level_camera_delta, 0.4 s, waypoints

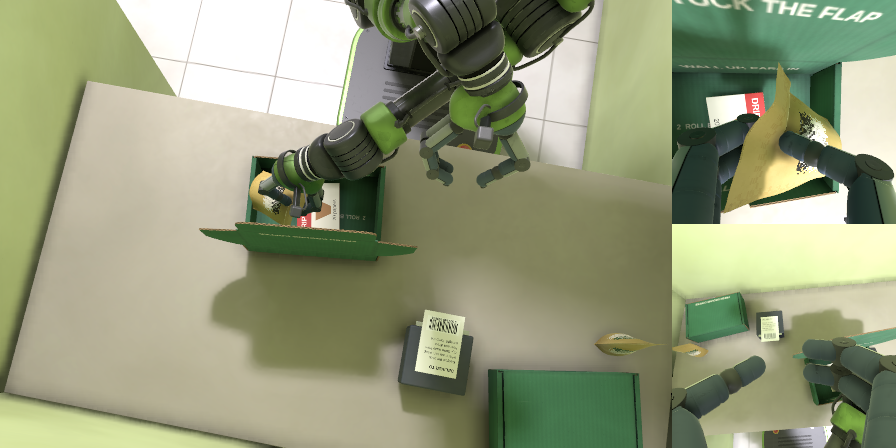R 164 888 219, -14 76 -63, -98 -2 19, 30, tips 0 -24 129, 12 23 131, -12 23 130. L -92 1262 269, -21 94 -27, -97 -17 19, 0, tips 0 5 127, 12 -7 132, -12 -8 132. Base. Camera 1383, 0 98 18, 100 0 0

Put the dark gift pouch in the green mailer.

R499500499500501500499t500500500i500500500m500500500 L529529495502505515500t500497498i500506497m500506496 B500499500
